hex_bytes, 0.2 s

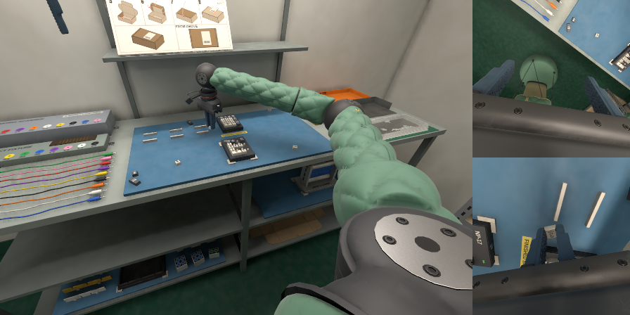R -110 411 781, 0 100 1, -69 -1 72, 17. L -350 25 374, 0 100 0, 77 0 64, 110. Base. Camera 462, 0 60 80, 100 0 0

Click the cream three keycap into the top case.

8875AB7077EF80C4BBE40806801803800800800000800800800
